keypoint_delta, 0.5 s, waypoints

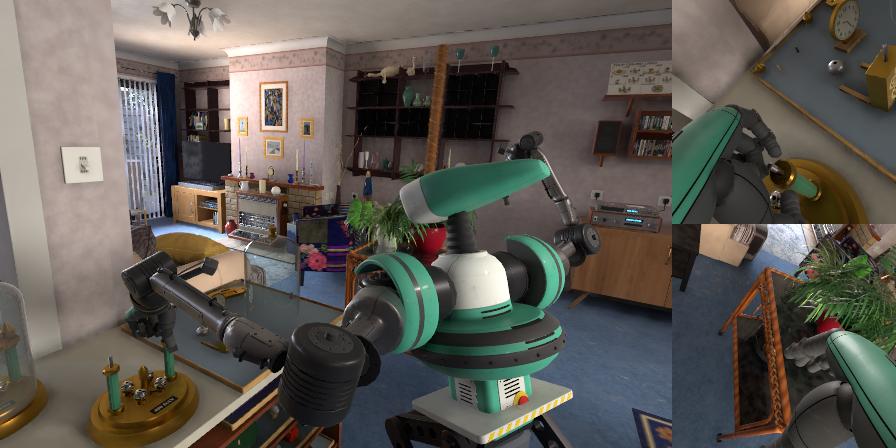R 534 176 1241, 1 100 0, -47 0 88, 96, tips 15 -12 123, 21 106 124, 4 106 125, -13 107 122, -28 104 102. L -322 414 669, 12 99 8, 62 -1 -78, 21, tips 17 -22 106, 17 -72 107, 6 -45 69, -10 -41 61, -22 -40 54. Base. Camera 1332, 1 22 97, 100 -4 0

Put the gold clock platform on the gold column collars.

Rt500500500 L500455500497500503502500496t499501500i500500500m500501505r500502504l501500505 B500500500
